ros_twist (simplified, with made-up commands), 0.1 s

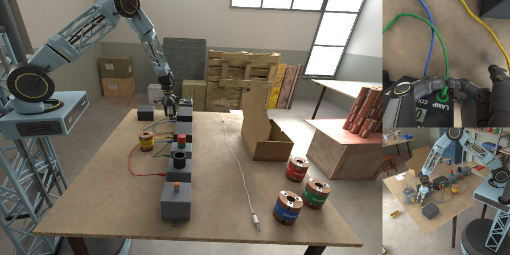R 647 322 817, 10 -11 -99, 8 99 -10, 1, tips 0 -14 157, 30 103 173, 0 10 160, -30 104 172. Base. Camera 489 -835 1360, 23 86 -46, 97 -24 4

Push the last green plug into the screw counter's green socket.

twist: {linear: {x: 0.003, y: -0.004, z: -0.002}, angular: {x: 0.00, y: 0.00, z: 0.00}}
gripper: {position: 0.000}
thumb: {thumb_x: 0.000, thumb_y: 0.000, thumb_z: 0.000}
index: {index_x: 0.000, index_y: 0.000, index_z: 0.000}
middle: {middle_x: 0.000, middle_y: 0.000, middle_z: 0.000}
ring: {ring_x: 0.000, ring_y: -0.014, ring_z: 0.004}
cmd_vel: {linear: {x: 0.000, y: 0.000}, angular: {z: 0.00}}
